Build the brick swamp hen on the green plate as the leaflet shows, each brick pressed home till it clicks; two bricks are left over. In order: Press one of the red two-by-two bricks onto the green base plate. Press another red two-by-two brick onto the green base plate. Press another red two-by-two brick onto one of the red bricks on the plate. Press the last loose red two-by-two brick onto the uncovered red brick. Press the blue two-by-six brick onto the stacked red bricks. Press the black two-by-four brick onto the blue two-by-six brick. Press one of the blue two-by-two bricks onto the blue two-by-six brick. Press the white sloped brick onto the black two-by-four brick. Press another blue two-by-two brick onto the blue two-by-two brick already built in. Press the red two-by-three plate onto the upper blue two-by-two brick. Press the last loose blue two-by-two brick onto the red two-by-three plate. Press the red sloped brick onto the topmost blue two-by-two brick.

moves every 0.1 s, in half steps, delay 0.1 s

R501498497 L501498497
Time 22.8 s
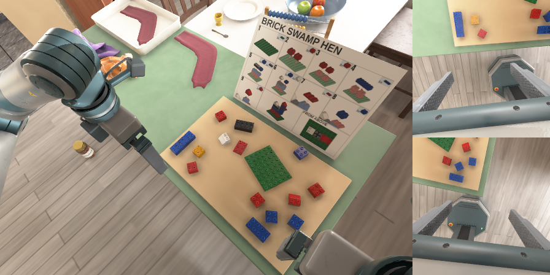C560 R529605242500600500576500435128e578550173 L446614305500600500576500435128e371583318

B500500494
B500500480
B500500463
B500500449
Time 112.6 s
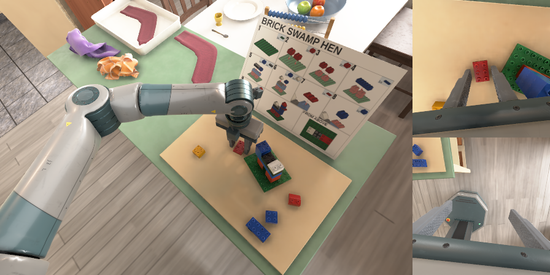C560 R538605197500600500557500418128e576549121 L503675335500600500585500447045e418598326

L501498497500500500460
L501498497500500500460
L499498498500500500460
hold
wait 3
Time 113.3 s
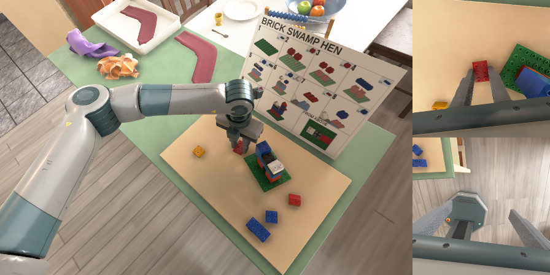C560 R538605197500600500557500418128e576549121 L503675335500600500585500447031e418598326

hold
L499484498e503488501
L499468498
L499448498500492500500
L498436497500482500500
L500430496500472500500
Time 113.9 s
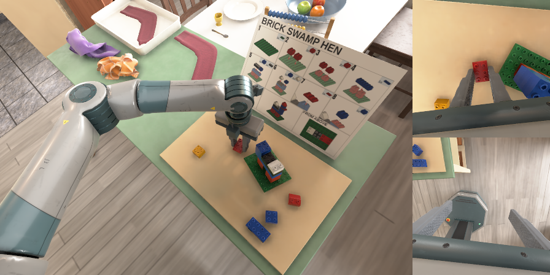C560 R538605197500600500557500418128e576549121 L503671335500600500585500448031e418595326

L501430497500464500500
L499434498498460501500
L499434498498458501500
L502434496500458500500
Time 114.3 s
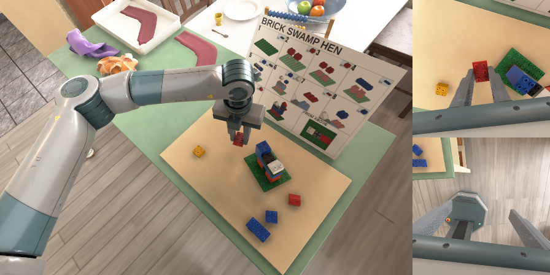C560 R538605197500600500557500418128e576549121 L503659335500600500594500467031e418590327

L507434493500458500500
L513438487500460500500
L522444482500460500500
L535460473501458502500
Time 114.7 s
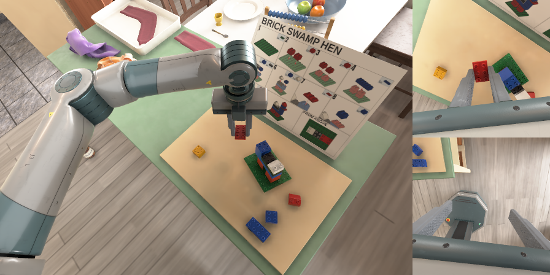C560 R538605197500600500557500418128e576549121 L504647334500600500600500493031e419586327

L543478468501458502500
L549494464500458500500
L549506464500460500500
L543514468502464499500
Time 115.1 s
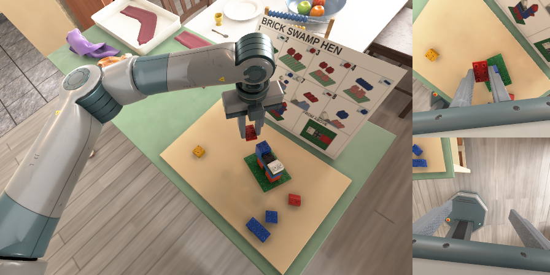C560 R538605197500600500557500418128e576549121 L511643329500600500598500519031e427584326

L533518474502470499500
L523518483501478497500
L512514490499484498500
L504508495
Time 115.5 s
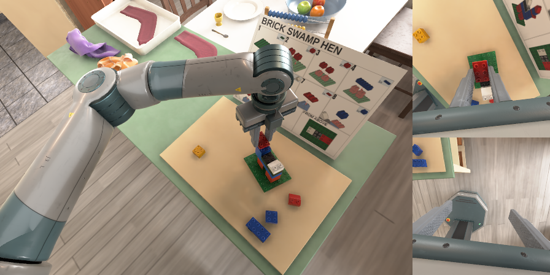C560 R539605196500600500557500418128e576549121 L518646325500600500592500538031e433586324

hold
hold
L498498497
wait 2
L499502498
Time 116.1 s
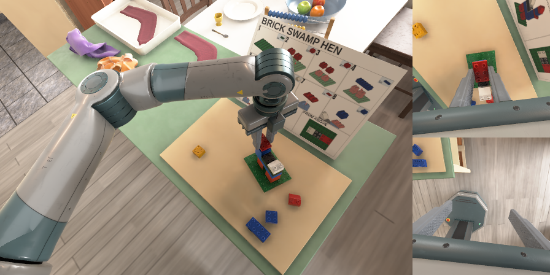C560 R538605196500600500557500418128e576549121 L519647324500600500591500542031e433586324

L499504498
L498506497e504496500
L498506497e506496498
L499506498e506502498
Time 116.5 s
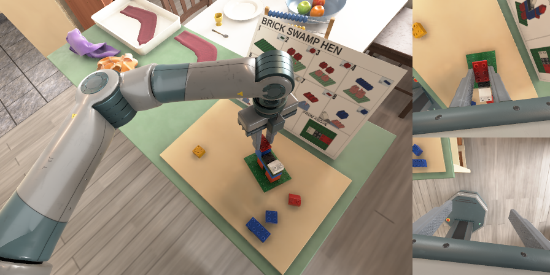C560 R538605197500600500557500418128e576549121 L519648324500600500591500542031e433586324

L497508499
L497510499
L497512499
L499516498
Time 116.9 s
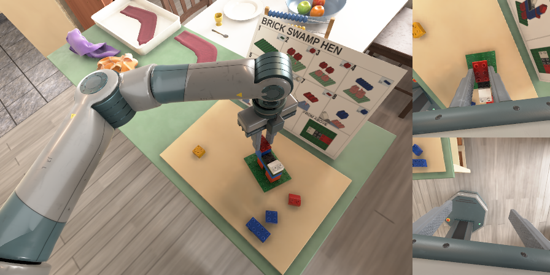C560 R538604196500600500557500418128e576549121 L519649324501600500591499542031e433586324

L499518498
L499506498
L497500499
hold
hold
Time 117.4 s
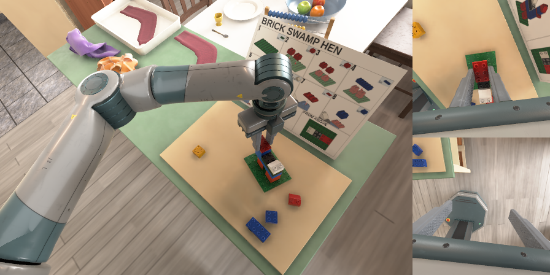C560 R538605196500600500557500418128e576549121 L519650324500600500591500542031e433587324

hold
L499498498
hold
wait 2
L499498498500500500514
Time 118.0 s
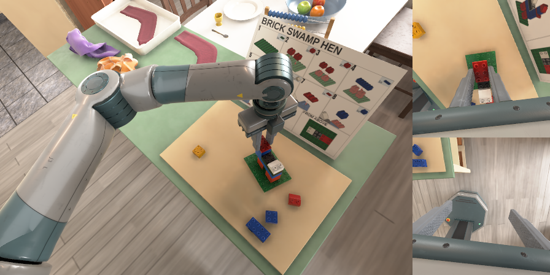C560 R538605196500600500557500418128e576549121 L519650324500600500591500542031e433587324

L499498498500500500513
hold
hold
L498496497
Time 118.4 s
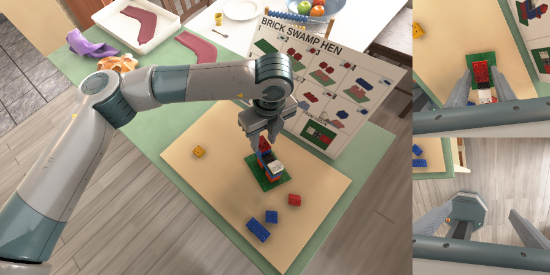C560 R538605197500600500557500418128e576549121 L519650324500600500591500542044e433587324

L497484495
L497468492500502500500
L500456467500510500500
L504452431500522500500
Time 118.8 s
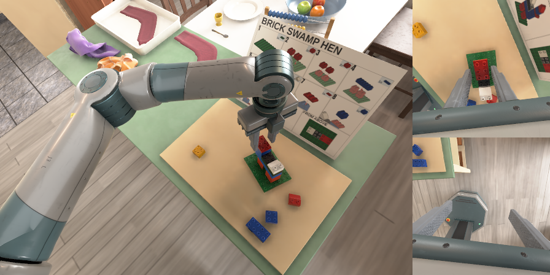C560 R538605197500600500557500418128e576549121 L518646323500600500591500541044e433586324

L506470397500530500500
L506494378500534500500
L506524371500534500500
L506540371500536500500
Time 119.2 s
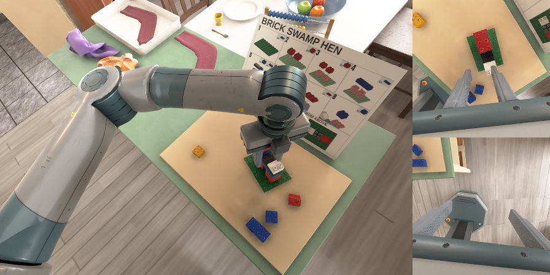C560 R538604196500600500557500418128e576549121 L520643305500600500597499524044e436584323

L506556378498536501500
L505568388498536501500
L504578410498532501500
L501584435500528500500
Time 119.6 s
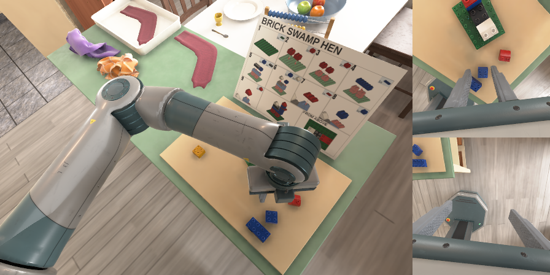C560 R539605196500600500557500418128e576549121 L521653284500600500600500501044e443589321

L501572464500522500500e515538490
L498554482499516498500e510522494
L498530494e505510497
Le502506499
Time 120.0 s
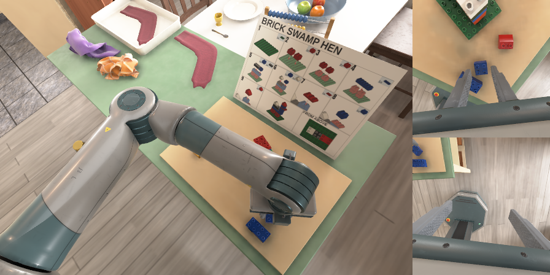C560 R539605196500600500557500418128e576549121 L521666278500600500599500488044e447596319

hold
L497498499500500500500
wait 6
L497508499
L497518499
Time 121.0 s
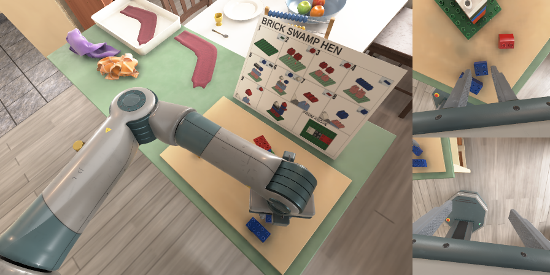C560 R539605196500600500557500418128e576549121 L521667278500600500599500488044e447596319

L497526499
L498528501
L499524498
L499518498
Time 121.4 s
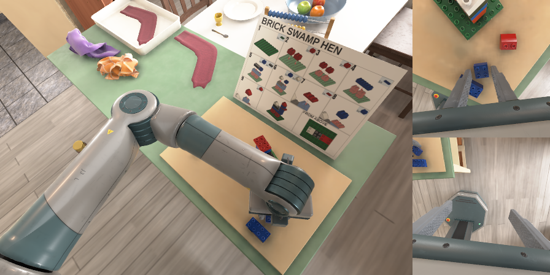C560 R539605196500600500557500418128e576549121 L521671278500600500599500488044e447598319

L499508498
hold
hold
L499498498500500500460
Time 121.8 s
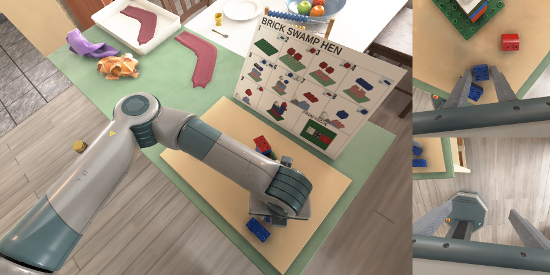C560 R539605196500600500557500418128e576549121 L521674278500600500599500488044e447600319

L499498498500500500460
L499498498500500500461
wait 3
L497484499
L497466499
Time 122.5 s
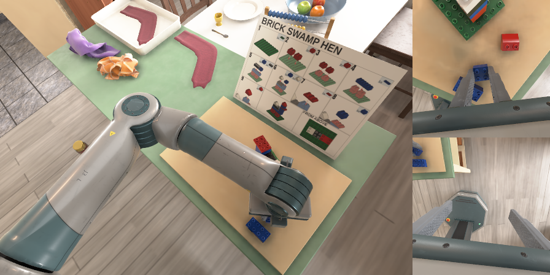C560 R539605196500600500557500418128e576549121 L521674278500600500599500488030e447600319

L498434501500494500500
L499412503500486500500
L498394515500478500500
L497392533500472500500
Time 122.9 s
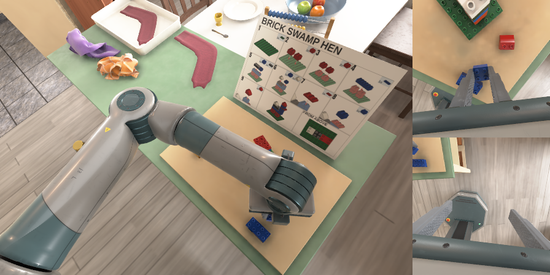C560 R539605196500600500557500418128e576549121 L521664278500600500600500491030e447595319

L495404563500470500500
L495424586498468501500
L494446606499468503500
L494462613501468502500
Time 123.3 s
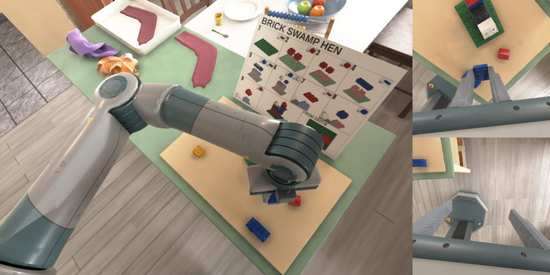C560 R539605196500600500557500418128e576549121 L521647288500600500600500509030e442586321

L492474619503468501500
L493482616502470499500
L494492606502472499500
L495504589502476499500
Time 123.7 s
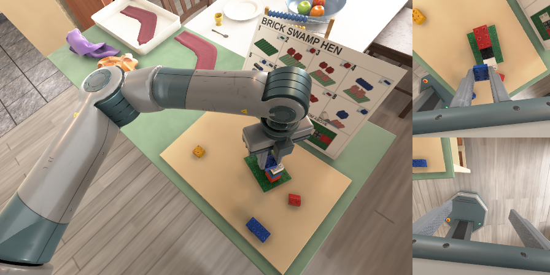C560 R539605196500600500557500418128e576549121 L520641309499600499596501529030e437584323

L496512562503482501500
L496516535503488501500
L497512514
L498504504502498499500
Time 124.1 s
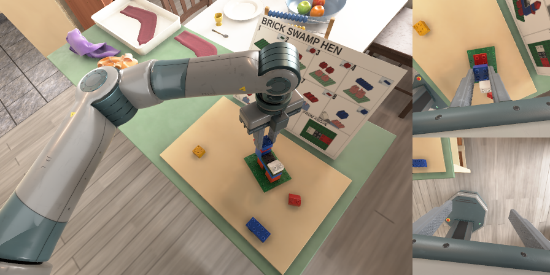C560 R538605197500600500557500418128e576549121 L519643322499600499591501541030e435584324

hold
L499498498
hold
hold
hold
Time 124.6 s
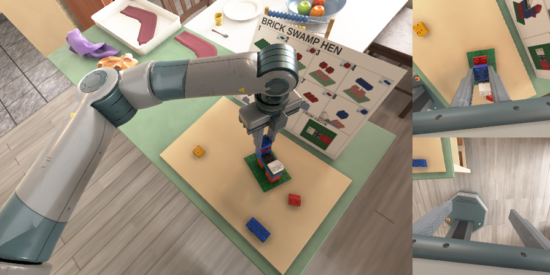C560 R538605197500600500557500418128e576549121 L519644323500600500591500542030e434585324

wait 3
L500500496
L501504497
L501506497
L499506498
L498508497
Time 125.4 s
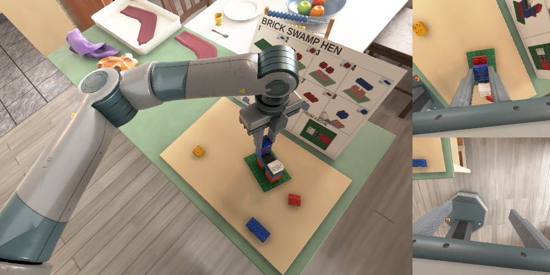C560 R538605196500600500557500418128e576549121 L519645323500600500591500542030e435585324

L498508497
L498510497
L499514498
L499516498
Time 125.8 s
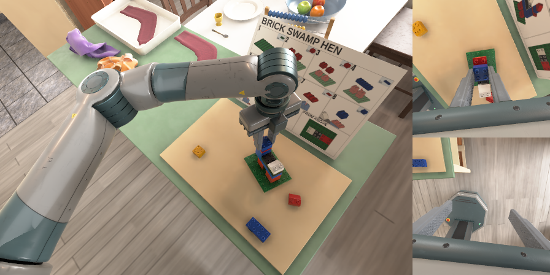C560 R538604196500600500557500418128e576549121 L519646323500600500591500542030e434586324

L499516498
L498508497
L496502498
L496500498
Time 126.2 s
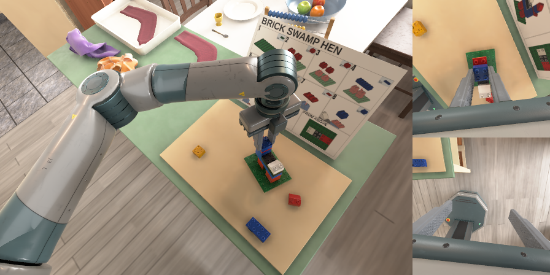C560 R538605196500600500557500418128e576549121 L519646323500600500591500542030e435586324

hold
hold
L498500497500500500519
hold
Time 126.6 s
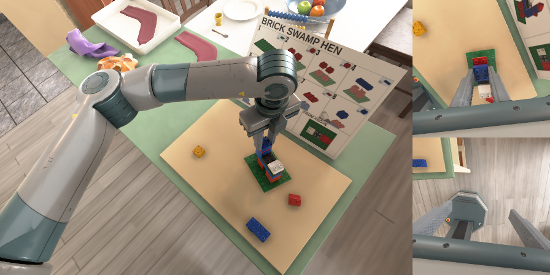C560 R538605196500600500557500418128e576549121 L519646323500600500591500542035e434586324

L499498498
hold
L499494498
L499482498
L501468494e511482498
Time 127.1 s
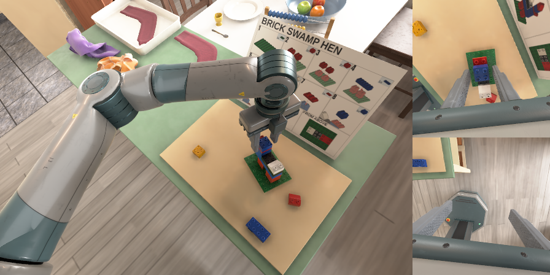C560 R538605196500600500557500418128e576549121 L519646323500600500591500542049e434586324

L511450476500510500500e522470493
L523442454500520500500
L540458429500530500500
L552482410500534500500
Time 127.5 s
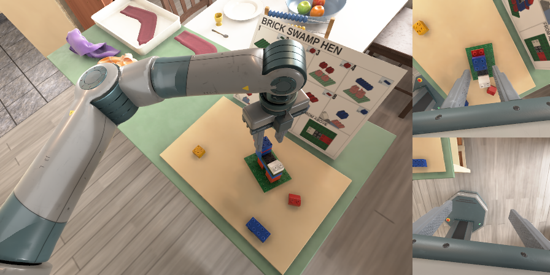C560 R538605197500600500557500418128e576549121 L522638318500600500594500535049e437582323

L559508399500536500500
L558522397500538500500
L554540402500538500500
L547558413500538500500
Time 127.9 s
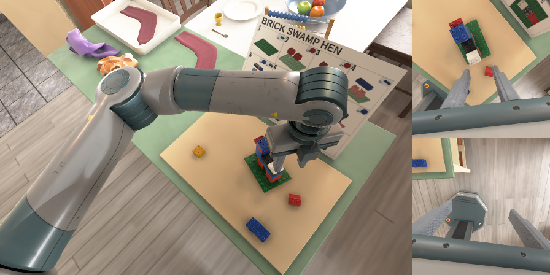C560 R539605196500600500557500418128e576549121 L533640300500600500599500512049e448582319

L535582435500538500500
L523598457499536498500
L509598480499532498500
L502584492499528498500
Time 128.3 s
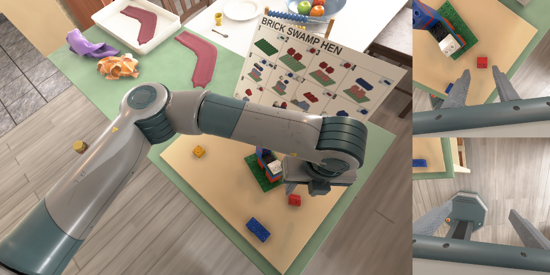C560 R539605196500600500557500418128e576549121 L539655290499600500599501489049e457589314

L499562498499520498500
L497542499500514500500
L497522499
L499508498502504499500
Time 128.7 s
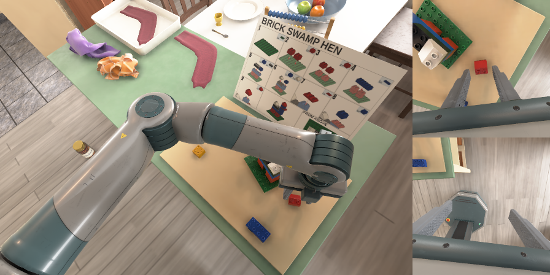C560 R538605196500600500557500418128e576549121 L539666289499600500597500476049e458596314

hold
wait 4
L497498499
hold
hold
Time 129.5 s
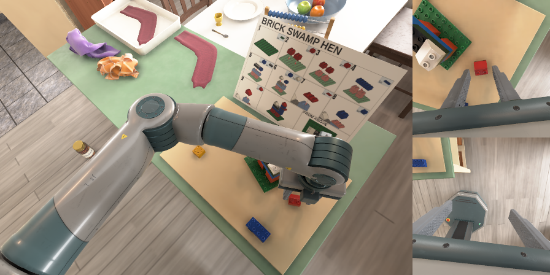C560 R539605196500600500557500418128e576549121 L539667289500600500597500475049e458596314

hold
L497508499
L497518499
L497528499
L498532501
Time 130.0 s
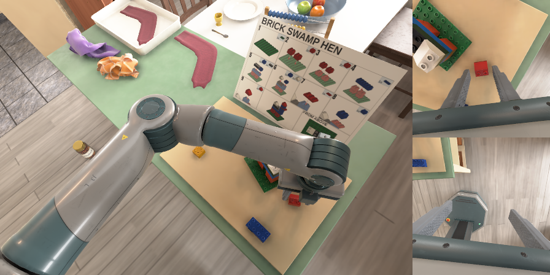C560 R539605196500600500557500418128e576549121 L539669289500600500597500475049e457597314

L497528499
L497520499
L499510498
hold
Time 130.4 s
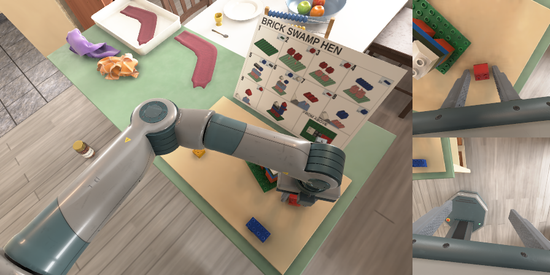C560 R539605196500600500557500418128e576549121 L539674289500600500597500475049e457600313

hold
L497498499500498500460
L497498499500498500460
L497498499500500500462
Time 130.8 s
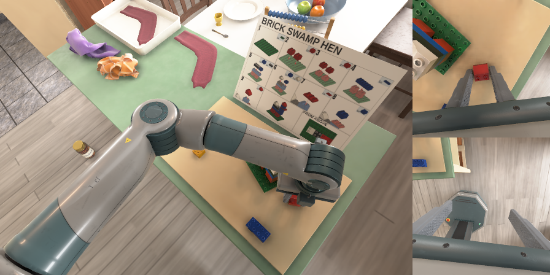C560 R539605196500600500557500418128e576549121 L539674289500600500597500476031e457600313

hold
hold
hold
L499482498
L499462498500498500500
